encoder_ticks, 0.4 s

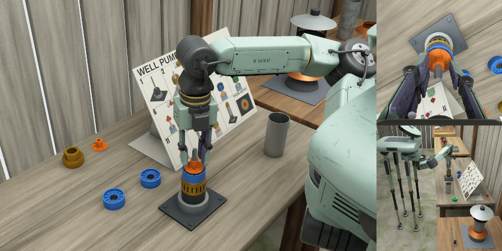R joints 62 113 -65 124 -57 96 92, 561 49 157, 0 0 -100, 39 92 0, 32. Torso joints 572. Base. Camera 4 546 740, 63 -54 -56, -64 -77 2
2754,3338,1311,3459,1404,3141,3093,32,572,0,0,2048

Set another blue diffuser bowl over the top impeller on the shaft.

2689,3342,1350,3348,1414,3228,2940,34,573,0,0,2048
